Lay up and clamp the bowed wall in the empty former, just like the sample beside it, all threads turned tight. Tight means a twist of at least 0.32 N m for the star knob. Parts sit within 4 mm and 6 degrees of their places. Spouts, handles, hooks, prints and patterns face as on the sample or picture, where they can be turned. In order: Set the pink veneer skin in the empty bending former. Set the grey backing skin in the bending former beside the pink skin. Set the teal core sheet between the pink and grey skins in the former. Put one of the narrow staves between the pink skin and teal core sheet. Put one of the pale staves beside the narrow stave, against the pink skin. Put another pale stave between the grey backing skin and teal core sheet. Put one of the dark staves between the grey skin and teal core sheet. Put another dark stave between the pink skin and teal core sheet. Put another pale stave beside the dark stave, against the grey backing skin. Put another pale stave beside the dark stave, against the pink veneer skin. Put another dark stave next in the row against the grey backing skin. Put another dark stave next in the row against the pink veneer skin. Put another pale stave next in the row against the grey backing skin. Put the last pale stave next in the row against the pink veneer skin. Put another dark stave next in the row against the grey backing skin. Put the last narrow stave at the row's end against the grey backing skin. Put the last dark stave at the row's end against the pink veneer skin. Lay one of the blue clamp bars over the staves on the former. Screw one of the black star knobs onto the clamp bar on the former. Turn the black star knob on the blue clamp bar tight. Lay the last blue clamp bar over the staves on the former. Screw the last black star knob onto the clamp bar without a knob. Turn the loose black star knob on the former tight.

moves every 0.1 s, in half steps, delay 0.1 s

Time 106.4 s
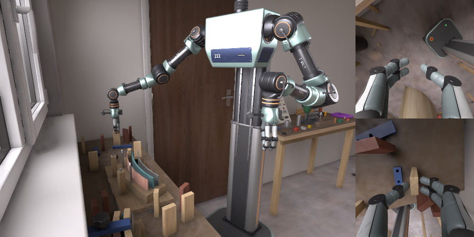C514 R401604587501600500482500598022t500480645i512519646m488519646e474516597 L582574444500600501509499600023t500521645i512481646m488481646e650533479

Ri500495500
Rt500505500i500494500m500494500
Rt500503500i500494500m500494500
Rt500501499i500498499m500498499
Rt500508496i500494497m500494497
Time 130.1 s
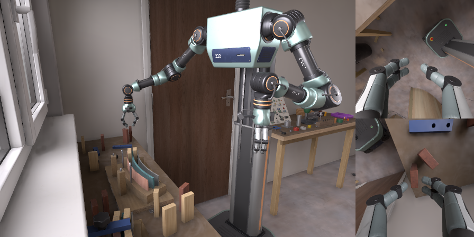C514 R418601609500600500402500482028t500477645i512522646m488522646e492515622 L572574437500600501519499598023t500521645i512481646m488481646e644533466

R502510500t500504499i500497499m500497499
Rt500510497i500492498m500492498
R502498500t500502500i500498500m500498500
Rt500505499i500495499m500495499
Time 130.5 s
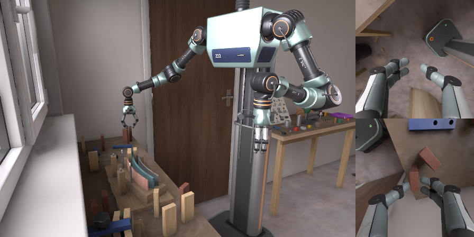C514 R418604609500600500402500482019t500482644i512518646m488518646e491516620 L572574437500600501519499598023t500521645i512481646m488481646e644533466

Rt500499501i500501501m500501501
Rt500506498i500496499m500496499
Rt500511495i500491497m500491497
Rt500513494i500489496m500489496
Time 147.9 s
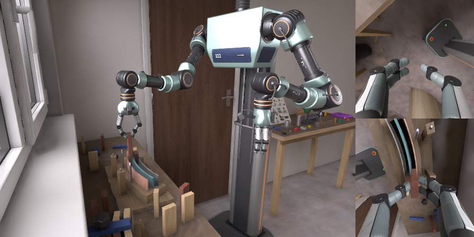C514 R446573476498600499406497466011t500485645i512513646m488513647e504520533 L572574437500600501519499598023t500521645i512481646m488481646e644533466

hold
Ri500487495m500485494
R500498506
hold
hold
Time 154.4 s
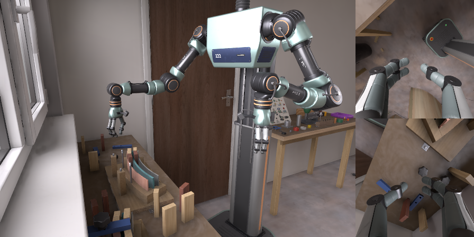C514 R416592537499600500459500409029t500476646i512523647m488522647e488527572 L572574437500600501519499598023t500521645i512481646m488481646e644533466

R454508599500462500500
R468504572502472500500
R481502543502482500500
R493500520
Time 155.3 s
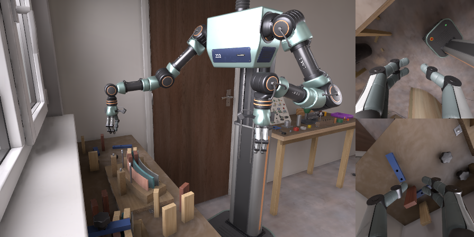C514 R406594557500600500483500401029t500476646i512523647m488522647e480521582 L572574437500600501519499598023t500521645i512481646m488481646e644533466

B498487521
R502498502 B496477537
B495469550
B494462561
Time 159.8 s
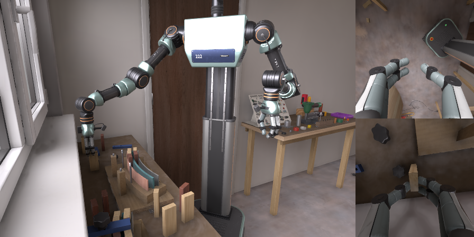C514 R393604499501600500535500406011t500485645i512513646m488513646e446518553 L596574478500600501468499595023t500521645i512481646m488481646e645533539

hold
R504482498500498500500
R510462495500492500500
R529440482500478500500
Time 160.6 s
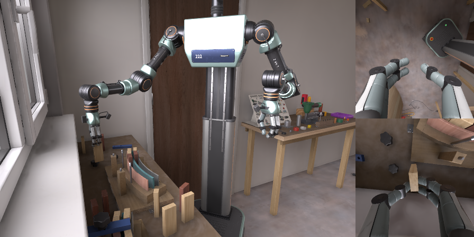C514 R404586491500600499563499422011t500485645i512513646m488513646e449523557 L596574478500600501468499595023t500521645i512481646m488481646e645533539

R595406451500428498500
R599416456500424498500
R603436460500424498500
R614462463500418498500
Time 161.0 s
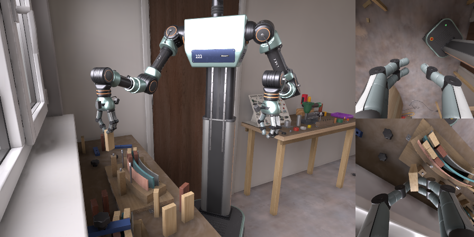C514 R424569482501600500593499464011t500485645i512513646m488513646e457527552 L596574478500600501468499595023t500521645i512481646m488481646e644533539

R622486467500414498500
R618516475500418498500
R599532482500430498500
R569538492502452498500
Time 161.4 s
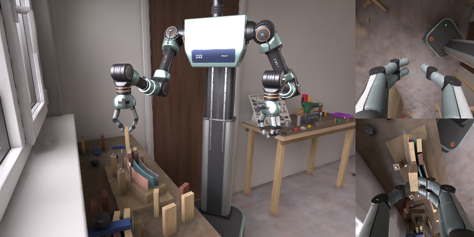C514 R447568475502600500598498520011t500485645i512513646m488513646e473531546 L597574478500600501468499595023t500521645i512481646m488481646e644533539

R536532498500472498500
R516520501
R504508502
R500500502500500500500
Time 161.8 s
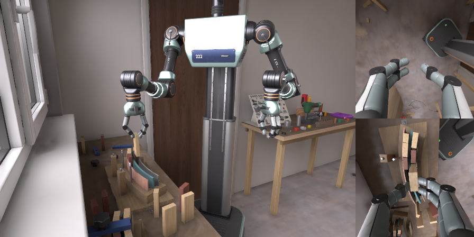C514 R455573474503600501593497537011t500485645i512513646m488513646e482533545 L597574478500600501468499595023t500521645i512481646m488481646e644533539

R500498502
hold
hold
R502502502498502502500
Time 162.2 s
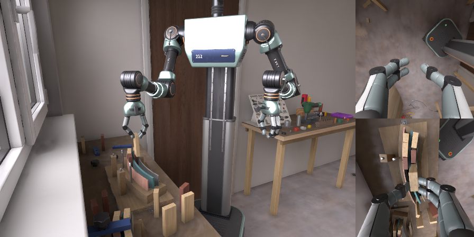C514 R455574474503600501593497538011t500485645i512513646m488513646e482533545 L597574478500600501468499595023t500521645i512481646m488481646e644533539

R502504502498504504500
R502508502498504504500
R502508502
R500512502
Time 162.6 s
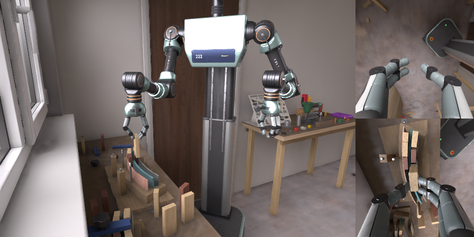C514 R455575474501600500593499536011t500485645i512513646m488513646e483533546 L597574478500600501468499595023t500521645i512481646m488481646e645533539

R500512502
R500512504
R500510504
R500508502
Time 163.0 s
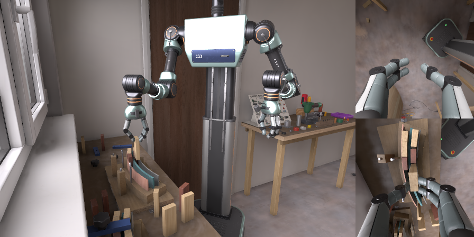C514 R455578474501600500593499536011t500485645i512513646m488513646e484534546 L597574478500600501468499595023t500521645i512481646m488481646e645533539

R500508502
R500510502
R500510502
R500506502
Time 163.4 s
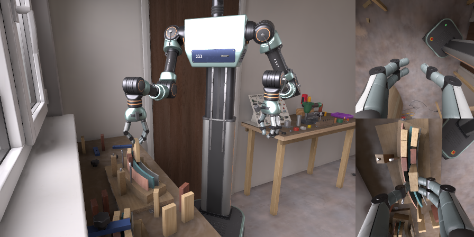C514 R455580474501600500593499536011t500485645i512513646m488513646e484534547 L597574478500600501468499595023t500521645i512481646m488481646e644533539

hold
hold
hold
R500506502
R500520504
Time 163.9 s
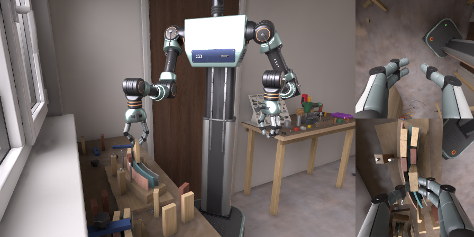C514 R455581474501600500593499536011t500485645i512513646m488513646e484534547 L597574478500600501468499595023t500521645i512481646m488481646e644533539

R500540504
R498556504
R498566504
R500564504i500487495m500486494
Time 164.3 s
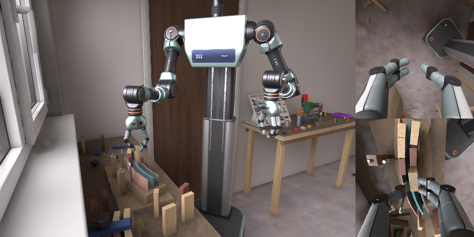C514 R455590474501600500593499536011t500485645i512513646m488513646e484534548 L597574478500600501468499595023t500521645i512481646m488481646e644533539

R500550504
R500530504
R500512502
hold
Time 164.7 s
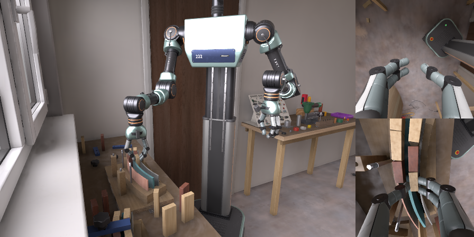C514 R455600474501600500593499535011t500485645i512513647m488513646e483534548 L597574478500600501468499595023t500521645i512481646m488481646e644533539

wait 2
Rt500513495i500490497m500490496
Rt500504499i500497499m500496499
Rt500499500i500501500m500501500
Rt500498500i500502500m500502500
Rt500497500i500503500m500503500
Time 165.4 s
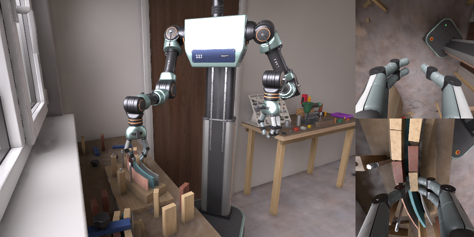C514 R455599474501600500593499535013t500483645i512514647m488514647e483534548 L597574478500600501468499595023t500521645i512481646m488481646e644533539

Rt500497500i500503500m500503500
hold
Rt500499500i500503500m500502500
Rm500502500
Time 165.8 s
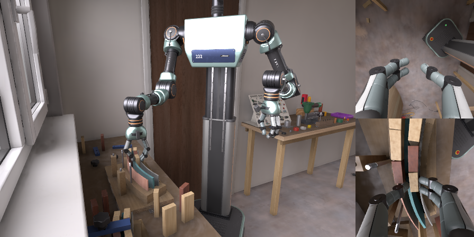C514 R455600474501600500593499535020t500480646i512517647m488517647e483534548 L597574478500600501468499595023t500521645i512481646m488481646e644533539

hold
hold
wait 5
R498484504t500496500i500504500m500504500
R498468504
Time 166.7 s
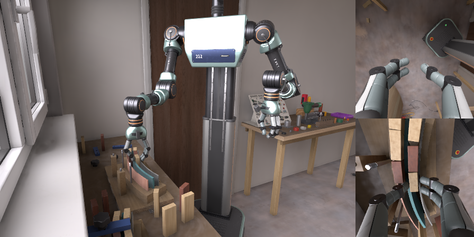C514 R455600474501600500593499535022t500480646i512519647m488519647e483534548 L597574478500600501468499595023t500521645i512481646m488481646e644533539

R491454510
R483448519500500502500
R464452538498500506500
R443462557498500508500
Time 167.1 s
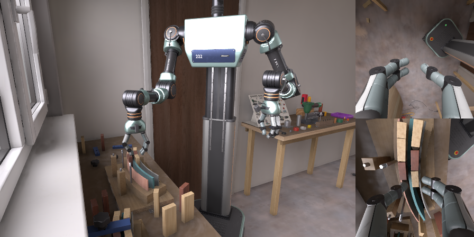C514 R453592476500600500593500535029t500476646i512523647m488522647e483535550 L597574478500600501468499595023t500521645i512481646m488481646e644533539

R421482576498498508500
R407496587497498510500
R400506594495498512500
R400508594495498512500
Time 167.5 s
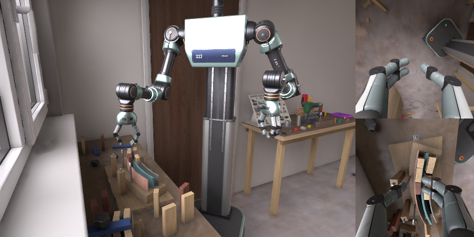C514 R438587489494600498593506536030t500476646i512523647m488523647e473538563 L597574478499600501468499595023t500521645i512481646m488481646e645533539

R400510596495498512500
R404510593495498510500
R402510594495498512500
R402510594495498512500
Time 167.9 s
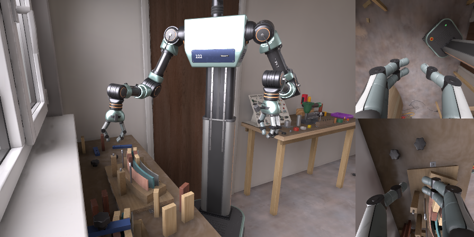C514 R417590508486599494592515537030t500476646i512523647m488523647e458534585 L596574478500600501468499595023t500521645i512481646m488481646e644533539

R402510592495498512500
R402510592495498512500
R404510593495498512500
R404510595495498512500
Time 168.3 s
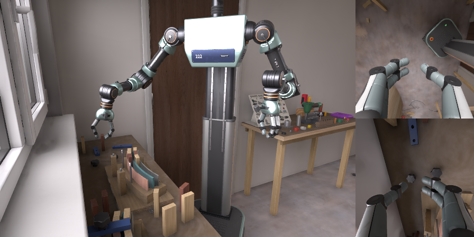C514 R397592527478597491590524538030t500476646i512523647m488523647e444522603 L596574478500600501468499595023t500521645i512481646m488481646e644533539

R402510596495498512500
R404510593495498512500
R413508585495498512500
R421506576497498510500
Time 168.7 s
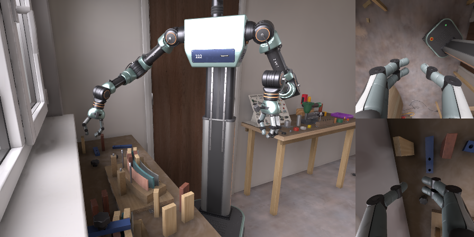C514 R376595546471595487587532538030t500476646i512523647m488523647e435508613 L596574478500600501468499595023t500521645i512481646m488481646e644533539

R445504555498498508500
R468502534
R487500517
hold
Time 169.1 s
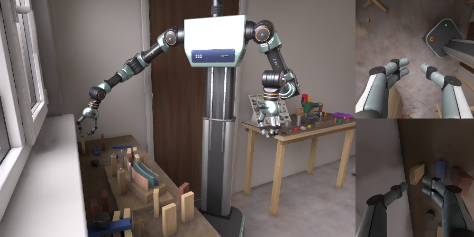C514 R363596558466593485585537538030t500476646i512523647m488523647e433503615 L596574478500600500468499595023t500521645i512481646m488481646e644533539

hold
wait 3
R504498500
hold
hold
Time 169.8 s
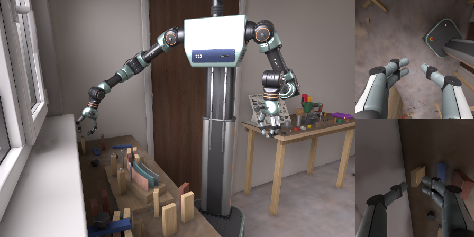C514 R363596558466593485585537538030t500476646i512523647m488523647e433503615 L596574478500600501468499595023t500521645i512481646m488481646e644533539

hold
R500504500
R496514500
R492528498
R488536495
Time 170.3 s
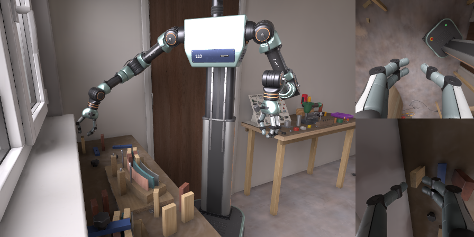C514 R362598558466593485585537538030t500476646i512523647m488523647e434505614 L596574478500600501468499595023t500521645i512481646m488481646e644533539

R490532493
R494522496
R498510500
hold
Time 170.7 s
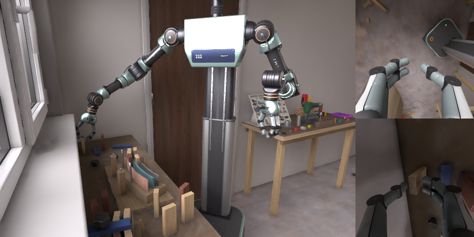C514 R360604557466593485585537538030t500476646i512523647m488523647e436512608 L596574478500600501468499595023t500521645i512481646m488481646e644533539

hold
Rt500504500i500495500m500496500
Rt500505500i500494500m500495500
Rt500505500i500494500m500495500
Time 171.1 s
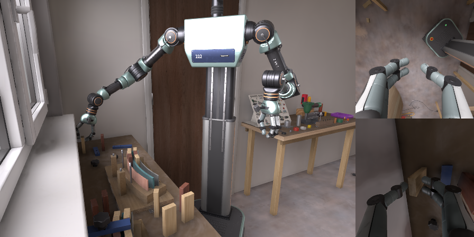C514 R360605557466593485585537538026t500478646i512521647m488521647e437513607 L596574478500600500468499595023t500521645i512481646m488481646e644533539

Rt500505500i500494500m500495500
Rt500505500i500494500m500495500
Rt500503500i500494500m500495500
Rt500504499i500497499m500497499
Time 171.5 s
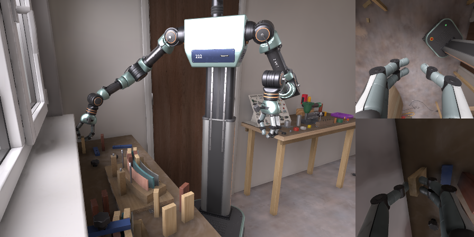C514 R360605557466593485585537538017t500482646i512515648m488516647e437513607 L596574478500600501468499595023t500521645i512481646m488481646e644533539

Rt500510495i500492496m500493497
Rt500517492i500488494m500489495
Rt500517492i500487494m500488495
R502496500i500486495m500487495
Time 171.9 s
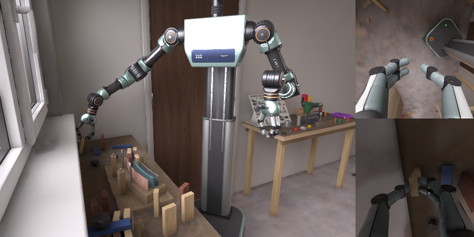C514 R360605557466593485585537538012t500485644i512514647m488515646e437513607 L596574478500600501468499595023t500521645i512481646m488481646e644533539

R504490500t500515494
R506482502
R512472507t500514494i500486494
R516464509
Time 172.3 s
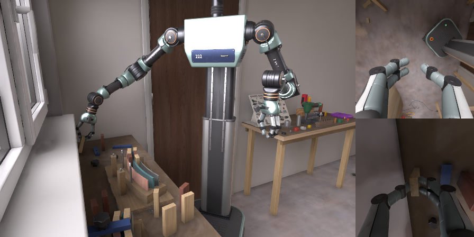C514 R360603557466593485585537538012t500485644i512514647m488515646e436512608 L596574478500600501468499595023t500521645i512481646m488481646e644533539

R518458509
R518458507
R512470505
hold
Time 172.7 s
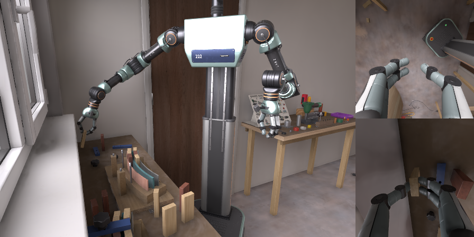C514 R363595559466593485585537538012t500485644i512514647m488515646e433503615 L596574478500600501468499595023t500521645i512481646m488481646e644533539

hold
hold
hold
hold
R508494492500514500500
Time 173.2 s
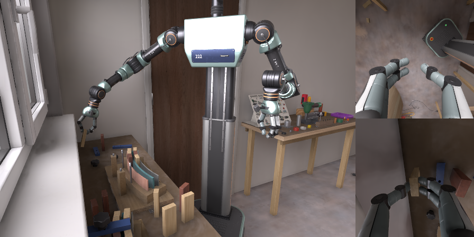C514 R363595559466593485585537538012t500485644i512514647m488515646e432501616 L596574478500600501468499595023t500521645i512481646m488481646e644533539

R513490479500532500500
R523484457500558498500
R528480440500582496500
R534474426500600496500
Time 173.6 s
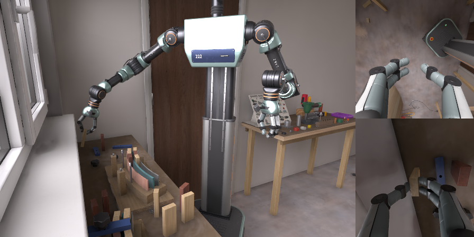C514 R366594555465593492591536520012t500485644i512514647m488515646e434505613 L596574478500600500468500595023t500521645i512481646m488481646e644533539

R539472422500606496500
R545472418498610496500
R547472423498608496500
R548472425496602496500
